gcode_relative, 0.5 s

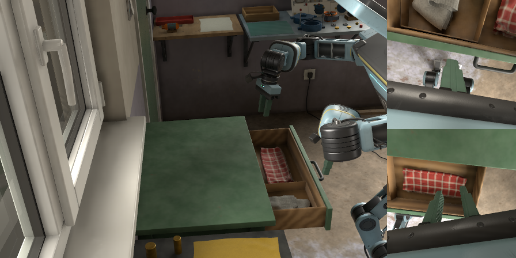R 498 -263 213, 16 6 -98, 33 -94 0, 31. L 332 42 124, 18 0 -98, -2 -100 0, 0. Base. Camera 786 1362 1058, 0 -87 -49, -100 4 -6

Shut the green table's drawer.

T2 G91 G1 X-9.0 Y-8.8 Z-72.9 A-0.1 B-10.0 C0.6 S0.2
